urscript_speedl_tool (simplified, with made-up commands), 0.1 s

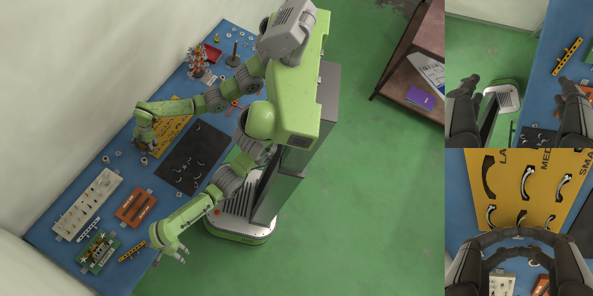R -236 1481 766, -8 98 -17, 91 0 -40, 0, tips 19 -7 131, 18 6 131, -18 5 131, -18 -6 131. L -90 1377 284, 0 100 0, -93 0 38, 126, tips 18 74 147, 18 -74 147, -18 -74 147, -18 74 147. Base. Camera 1505, 8 88 47, 100 -9 0

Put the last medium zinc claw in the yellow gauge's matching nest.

right: speedl(in_tool([0.017, 0.002, 0.028, -0.02, 0.00, -0.09]), a=5)
right: rq_move(255)
right: set_thumb([0.000, 0.000, 0.000])
right: set_index([0.000, 0.000, 0.000])
right: set_middle([0.000, 0.000, 0.000])
right: set_ring([0.000, 0.000, 0.000])
left: speedl(in_tool([0.000, 0.000, 0.000, 0.00, 0.00, 0.00]), a=5)
left: rq_move(0)
left: set_thumb([0.000, 0.000, 0.000])
left: set_index([0.000, 0.000, 0.000])
left: set_middle([0.000, 0.000, 0.000])
left: set_ring([0.000, 0.000, 0.000])
set_base([0.000, 0.000, 0.00])
